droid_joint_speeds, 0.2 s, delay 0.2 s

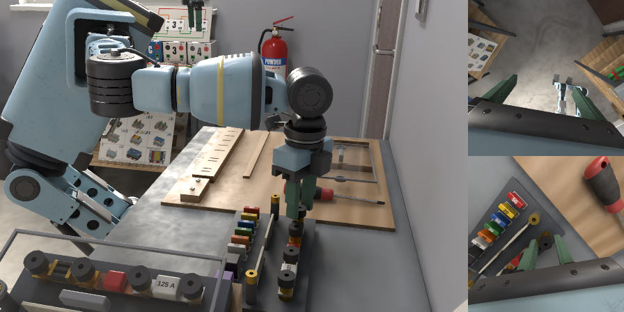R joints 115 96 -84 78 -89 90 -137, 352 -709 863, 0 0 -100, 87 49 -1, 34. L joints 13 120 36 113 121 -91 37, 419 369 1046, 0 0 -100, 0 -100 0, 110. Torso joints 339. Base. Camera 31 -1338 1255, 28 88 -39, 95 -30 0

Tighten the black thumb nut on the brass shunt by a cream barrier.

[-0.02, -0.01, 0.02, -0.02, -0.01, 0.03, -0.21, 0.69, 0.00, 0.00, 0.00, 0.00, 0.00, 0.00, 0.00, 0.00, 0.000, 0.000, 0.000, 0.00]
